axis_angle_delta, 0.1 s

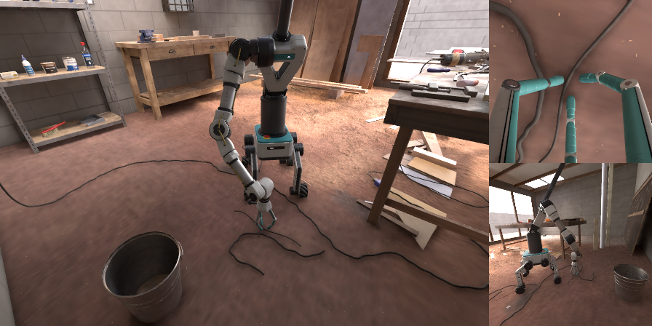R 472 -110 12, 0 0 -100, -67 74 0, 33, tips 0 -19 200, 21 11 199, -22 13 200. Base. Camera 1393 -236 1009, -85 2 -52, 5 100 -3

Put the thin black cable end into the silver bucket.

position: -0.2 -0.2 -0.4; gripper: 1.5; thumb: 0.0 0.5 0.0; index: -0.5 -0.2 0.0; middle: 0.5 -0.3 0.0
base: 0.0 0.0 0.0
